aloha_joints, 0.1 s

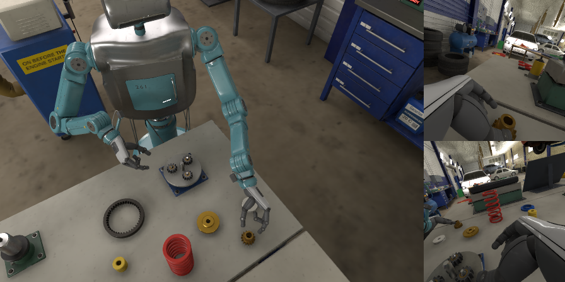R joints 21 33 -27 139 23 -63 83, 461 -69 120, 17 80 -58, 98 -21 0, 29, tips 15 16 124, 15 77 125, 6 44 74. L joints 52 17 -24 67 0 -41 100, 773 246 53, 66 -49 -57, -59 -81 0, 27, tips 15 -17 124, 15 -76 125, 6 -44 74. Torso joints 208. Base. Camera 1084 30 1011, -58 14 -80, 24 97 0
[0.903, 0.301, -0.427, 1.171, -0.004, -0.722, 1.739, 0.29, 0.015, -0.017, 0.124, 0.015, -0.076, 0.125, 0.006, -0.044, 0.074, 0.358, 0.579, -0.480, 2.422, 0.408, -1.092, 1.446, 0.30, 0.015, 0.016, 0.124, 0.015, 0.077, 0.125, 0.006, 0.044, 0.074, 0.208, 0.000, 0.000, 0.000]

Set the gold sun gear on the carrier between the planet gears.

[0.941, 0.250, -0.429, 1.041, -0.049, -0.646, 1.754, 0.29, 0.015, -0.017, 0.124, 0.015, -0.076, 0.125, 0.006, -0.044, 0.074, 0.358, 0.579, -0.480, 2.422, 0.409, -1.092, 1.446, 0.31, 0.015, 0.016, 0.124, 0.015, 0.077, 0.125, 0.007, 0.044, 0.073, 0.208, 0.000, 0.000, 0.000]
